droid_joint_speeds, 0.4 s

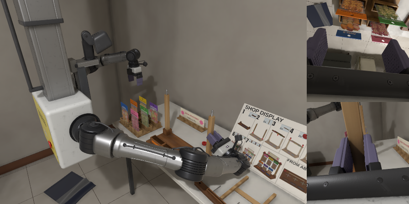R joints 78 55 -111 59 34 100 -118, 558 -387 183, 0 91 43, 100 0 1, 21. L joints 107 45 -89 100 104 -101 56, 518 230 304, 0 0 -100, 0 -100 0, 94. Torso joints 187. Camera -167 -934 801, 52 73 -44, 80 -59 -4

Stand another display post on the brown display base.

[0.00, 0.00, 0.00, 0.00, -0.01, 0.00, 0.00, 0.49, 0.00, 0.00, 0.00, 0.00, 0.00, 0.00, 0.00, 0.00, 0.000]
